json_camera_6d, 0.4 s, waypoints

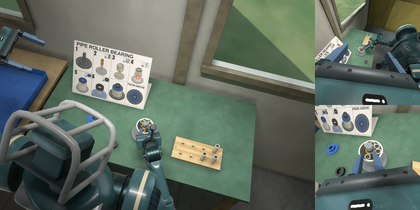R -60 124 1289, -20 -37 91, 98 -12 17, 29. L -423 -170 920, 88 33 33, -14 86 -49, 110. Base. Camera 1262, 7 -55 -83
{"right": {"position": [-0.060, 0.124, 1.289], "rotation": [-0.050, -0.920, -0.390, 0.978, -0.125, 0.169], "gripper": 0.029}, "left": {"position": [-0.423, -0.170, 0.920], "rotation": [0.450, -0.388, -0.805, -0.139, 0.859, -0.492], "gripper": 0.110}, "base": [0.000, 0.000, 0.000]}

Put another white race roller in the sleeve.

{"right": {"position": [0.071, 0.168, 1.262], "rotation": [0.117, -0.919, -0.376, 0.992, 0.122, 0.010], "gripper": 0.034}, "left": {"position": [-0.422, -0.170, 0.919], "rotation": [0.450, -0.388, -0.805, -0.139, 0.860, -0.492], "gripper": 0.110}, "base": [0.000, 0.000, 0.000]}
